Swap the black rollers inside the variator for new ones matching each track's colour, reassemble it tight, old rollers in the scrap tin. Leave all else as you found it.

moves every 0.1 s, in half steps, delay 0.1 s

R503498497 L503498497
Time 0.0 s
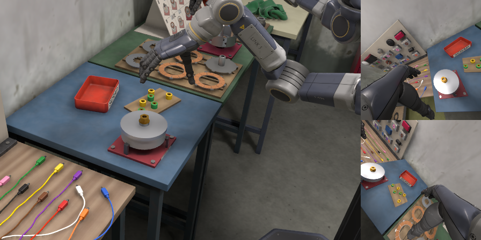C535 R533617562500600500400500508096t515488623i521606624m504606625r487607622l472604602e606607608 L502629479500600500600500492096t515512623i521394624m504394625r487393622l472396602e582631488

R503492497 L503494497
R503480497e499482499 L503480497e499482499
R503464497e499466499 L501462499e499464499
R503450497e499456499 L503450497e497452500
R503448497e496456499 L503450497e497454500
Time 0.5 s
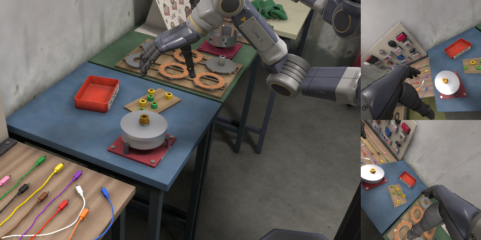C535 R533611562500600500400500508096t515488623i521606624m504606625r487607622l472604602e606603608 L502623479500600500600500492096t515512623i521394624m504394625r487393622l472396602e581626488

R503454497e497458500 L503456497e499458499
R501460499e500460500 L501460499e499460499
R501470499e501468501 L501470499e501466499
R503484497e501482501 L503484497e504484498
L503496497e501496499
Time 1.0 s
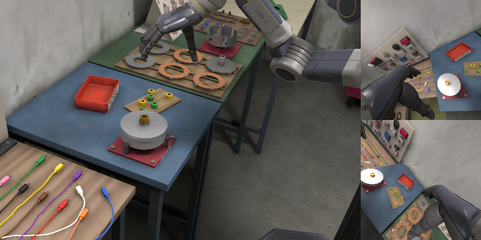C535 R533601562500600500400500508096t515488623i521606624m504606625r487607622l472604602e606592608 L502613479500600500600500492096t515512623i521394624m504394625r487393622l472396602e581615488

hold
hold
hold
hold
B503504500
B509512500
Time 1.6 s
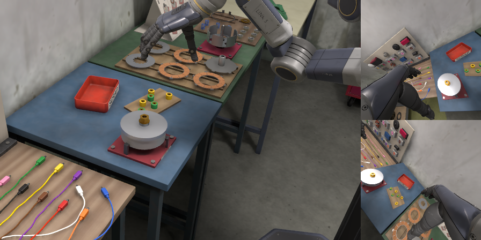C535 R533601562500600500400500508096t515488623i521606624m504606625r487607622l472604602e606591608 L502613479500600500600500492096t515512623i521394624m504394625r487393622l472396602e582614488

B517522500
B523531500
B529538500
B533544500
B536548499
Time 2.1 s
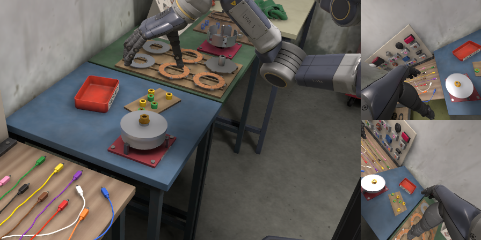C535 R522601550500600500400500508096t515488623i521606624m504606625r487607622l472604602e595591595 L492613467500600500600500492096t515512623i521394624m504394625r487393622l472396602e570614476

B538551499
B539551500
B538550500
B536548500
B533544500
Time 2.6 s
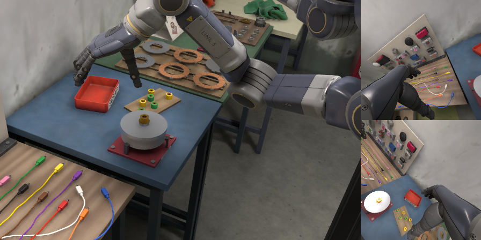C535 R499601524500600500400500508096t515488623i521606624m504606625r487607622l472604602e573591570 L469613441500600500600500492096t515512623i521394624m504394625r487393622l472396602e548614450

B529538500
B523530499
B517522499
B510513500
hold
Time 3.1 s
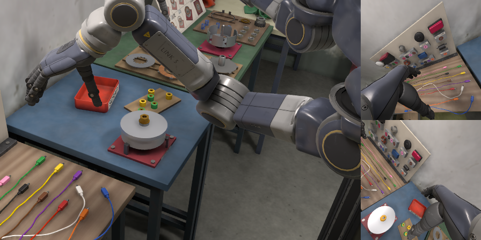C535 R483601506500600500400500508096t515488623i521606624m504606625r487607622l472604602e557591552 L452613422500600500600500492096t515512623i521394624m504394625r487393622l472396602e532614433

hold
B500500500
Rm500497500
Ri498500500m500480498r500487501l500497502
Ri496500500m501453483r500460494l502476507
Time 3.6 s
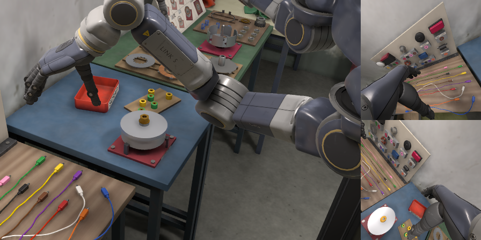C535 R483601506500600500400500508096t515488623i521606624m504606625r487607622l472604602e556591551 L452613423500600499600500492096t515512623i521394624m504394625r487393622l472396602e531614431

Ri495500500m502444459r502439468l506444494
Rm502461454r503449451l507439465
Ri498500500m501485467r502476453l504462454
Rr501496474l501491465
Rl500500488
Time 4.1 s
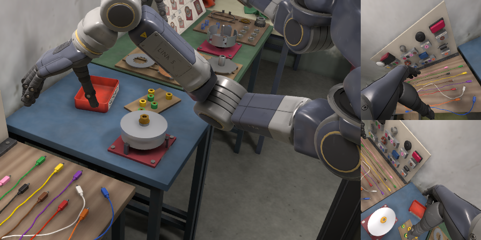C535 R483601505500600500400500508071t515488623i516604624m506544578r490540576l479537575e556591550 L452613422500600500600500492096t515512623i521394624m504394625r487393622l472396602e531614431

Rt500501500i500498500l501501495
R501504496t500510501i500490501
R504510496t500513501i500488501
R506520494t500514499i499485494
R507534493500498500500t500512494i500486488
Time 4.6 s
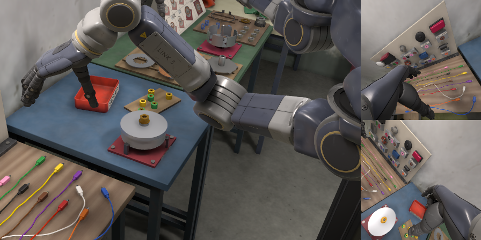C535 R483602505500600500400500508058t515496624i516596625m506544575r490540566l479539560e556592550 L452613422500600500600500492096t515512623i521394624m504394625r487393622l472396602e531614431

R507550490500496500500t500513486i501487484
R507562487500496500500t500511484i501489488
R509570484500494500500t501510488i501491494e517544500
R511574486501492501500t500505494i500497498e523546499
R511574486501492501500t500503498i500498500e523548497
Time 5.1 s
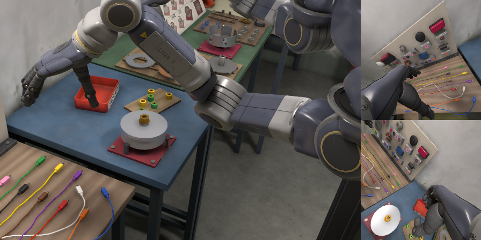C535 R484617503500600500400500505028t516516608i516574608m506544575r490540566l479539560e559602551 L452613422500600500600500492096t515512623i521394624m504394625r487393622l472396602e531614431

R509574484500492500500i500499500e522552494
R508576486500492500500t501505500i501495499m501500498r500500498l500501498e522550491
R508576486500492500500t501503500i500499500m501500500r500500499l500500499e525550491
R510576487500492500500t501504499i501496499m500500499r500500499l500500499e528548488
R511576486500492500500t500498500i500502501e529546486
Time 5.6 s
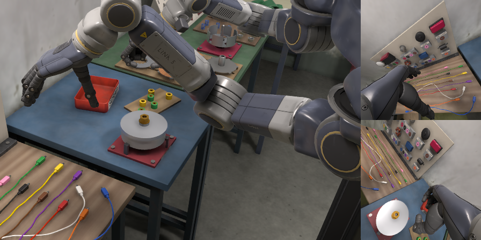C535 R486638499500600500400500497020t517522606i517570607m506544573r490540565l479539559e566616549 L452613422500600500600500492096t515512623i521394624m504394625r487393622l472396602e531614431

R509574484500492500500t500499501m500500501r500500501l500500501e527544487
R508574486501492501500t500499501m500500501e525542485
R508570488501494501500e525538485
R508562488500496500500e522532485
R507550490
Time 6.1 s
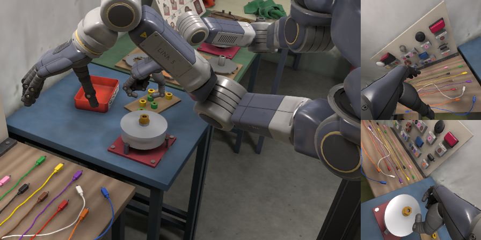C535 R488659496500600501401500490021t517522607i517572608m506544574r490540566l478539560e574628545 L452613422500600500600500492096t515512623i521394624m504394625r487393622l472396602e531614431

R504538493
R503526497
R501516499
R503508497
hold
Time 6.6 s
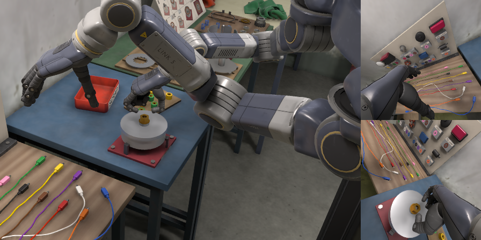C535 R488669495500600500401500489021t517522607i517572608m506544574r490540566l478539560e577633543 L452613422500600500600500492096t515512623i521394624m504394625r487393622l472396602e531614431

hold
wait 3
R503496497
hold
hold
R503508497500498500500
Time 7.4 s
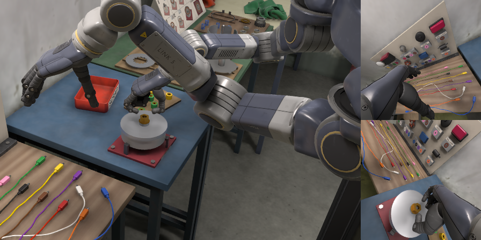C535 R489669495500600500401500489021t517522607i517572608m506544574r490540566l478539560e578633543 L452613422500600500600500492096t515512623i521394624m504394625r487393622l472396602e531614431

R501518496
R500522497
R501518499t500504500i500496500
R501512499t501512500i501488500
Ri501488500
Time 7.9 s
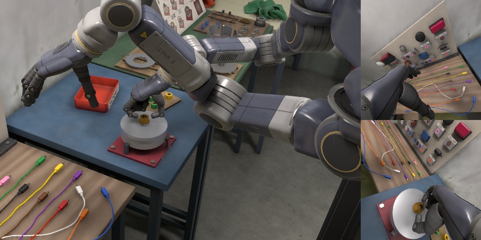C535 R489674495501600500401501488020t517522607i517571608m506544574r490540566l478539560e579635541 L452613422500600500600500492096t515512623i521394624m504394625r487393622l472396602e531614431

Ri501495500
Rt500501498i501496497l501500499
Rt501508494i503487492m500500497r500500497l501500498
Rt502516489i505479486l501500497
Rt502519489i505477485m500500497r500500497
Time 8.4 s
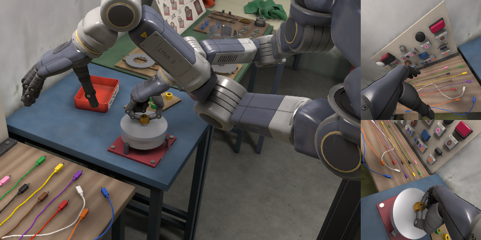C535 R488674495501600500401501488009t518530606i518564608m506544574r490540565l479539559e579635541 L452613422500600500600500492096t515512623i521394624m504394625r487393622l472396602e531614431

Rt502522488i505475485m500500497r500500497l501500497
R504498498t502523488m500500497r500500497
R504500498m500500497r500500497l500500498
R506502497t502522487i505476484m500500497r500500497l500500498
R504504496500492500500t502520488i505477485m500500497l500500498
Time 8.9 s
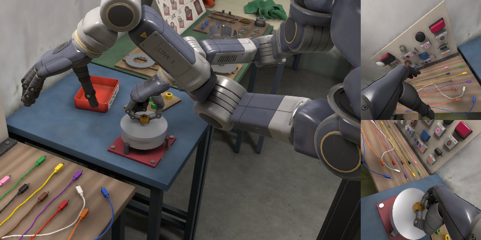C535 R488674495500600500401500488009t518530607i518563609m506544568r490540561l479539555e579635541 L452613422500600500600500492096t515512623i521394624m504394625r487393622l472396602e531614431

R504504496500460500500t502519489i505478486m500500497r500501497l500501498
R504506496500428500500t501518490i504479487m500500497l500501498
R503506494500414500500
R504504496501412499500m500501498r499501499l500501499
R504504496501410499500t500517491
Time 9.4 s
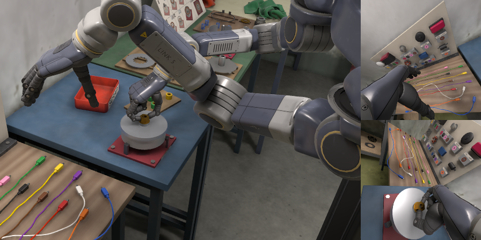C535 R488674495500600500415500447009t519530606i518564609m506544564r490541557l479540552e577625547 L452613422500600500600500492096t515512623i521394624m504394625r487393622l472396602e531614431

R504504496499402499500r500501499l500501499
R506504494499396499500
R506506494500392500500e405482476
R507506496500388500500e396474467
R507506496500388500500e394472458
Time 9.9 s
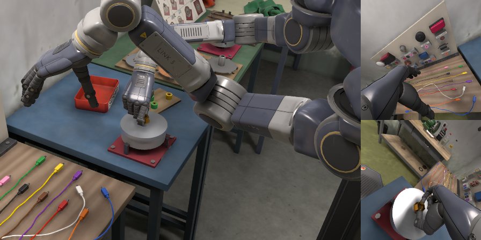C535 R487674493500600500491500400009t517530606i519564609m506545563r490542556l478541551e558620545 L452613422500600500600500492096t515512623i521394624m504394625r487393622l472396602e531614431

R508506497501388499500e398472448
R507506498501388499500e405470440
R508506500501396499500t502512495i502486493r500501500
R507506501500414500500t500503499i500496499r500501500
R507506501500438500500t500499500i499501500r500499500
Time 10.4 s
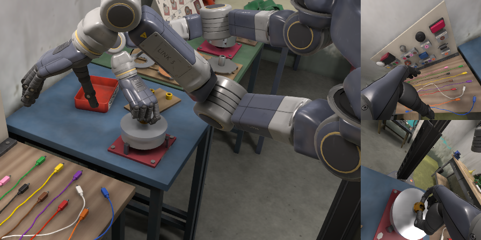C535 R488674492500600500580500441009t517530606i519563609m506545563r490542556l478541551e534612532 L452613422500600500600500492096t515512623i521394624m504394625r487393622l472396602e531614431

R506504503501468499500t500497500i499503500r500499500e480488481
Rt500496501i500504500
Rt500494500i500506500m500500501r500500501l500500501
R503500497i499507500m500499505r500500503l500499503
Ri499504499m500500506r500499503
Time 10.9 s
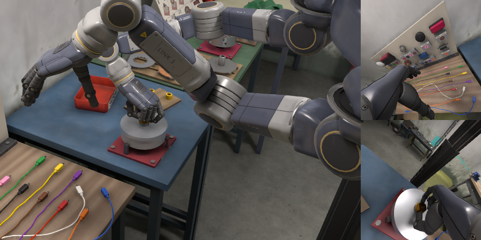C535 R488675493501600500594499466016t517525607i519567609m506545563r491542556l478541551e529610528 L452613422500600500600500492096t515512623i521394624m504394625r487393622l472396602e531614431

Rt500500499i499501499m500500506r500499507l501498505
R501498496t500501500m500500506l500499504
Rm500499505l500500502
Rr499500502l500500502
Rm500500502r499500502l501499502
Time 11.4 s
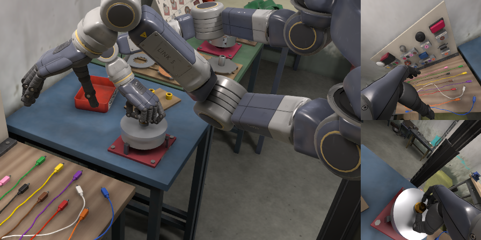C535 R488675493501600500594499466019t517523606i517571608m506544572r491540564l478539557e529610528 L452613422500600500600500492096t515512623i521394624m504394625r487393622l472396602e531614431

Rm500500501
Rr500500501l500500502
R501498499501530501500
R501498499501572501500
R500500500499598501500e561526549
R501498501499608501500l501500500
